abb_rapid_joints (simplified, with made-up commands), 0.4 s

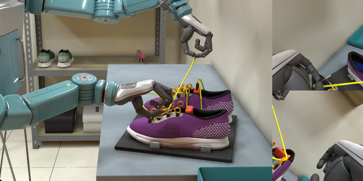R joints 56 27 -70 98 -26 -55 84, 640 -67 135, 70 14 -70, 69 7 72, 7, tips 18 31 106, 18 63 107, 6 44 74. L joints 85 30 -60 66 64 -69 36, 685 188 221, -4 -28 -96, -100 0 4, 0, tips 17 -36 106, 20 -52 108, 7 -45 63. Torso joints 285. Base. Camera 834 -1166 555, -23 92 -31, 97 24 1
T_ROB_R: MoveAbsJ [55.6,27.1,-69.7,97.7,-26.3,-54.7,84.0], v10, fine, tool0;
T_ROB_R: g_MoveTo 6.8;
T_ROB_R: Set_thumb [17.8,31.4,106.3];
T_ROB_R: Set_index [17.8,62.6,107.4];
T_ROB_R: Set_middle [6.5,43.7,73.9];
T_ROB_L: MoveAbsJ [85.5,30.0,-59.6,66.3,63.8,-69.1,36.1], v10, fine, tool0;
T_ROB_L: g_MoveTo 0.0;
T_ROB_L: Set_thumb [17.2,-36.5,106.0];
T_ROB_L: Set_index [19.6,-52.0,107.9];
T_ROB_L: Set_middle [6.6,-44.6,62.8];
Set_torso [285.0];
Set_base [0.0,0.0,0.0];

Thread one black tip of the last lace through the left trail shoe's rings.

T_ROB_R: MoveAbsJ [60.8,22.5,-69.0,94.6,-11.5,-59.5,76.3], v60, fine, tool0;
T_ROB_R: g_MoveTo 6.5;
T_ROB_R: Set_thumb [17.7,31.3,106.3];
T_ROB_R: Set_index [17.5,62.4,107.3];
T_ROB_R: Set_middle [5.7,43.1,73.4];
T_ROB_L: MoveAbsJ [86.4,28.1,-59.2,64.1,64.3,-71.3,35.8], v30, fine, tool0;
T_ROB_L: Set_thumb [18.4,-47.1,100.6];
T_ROB_L: Set_index [21.1,-41.9,101.4];
T_ROB_L: Set_middle [6.6,-44.4,63.4];
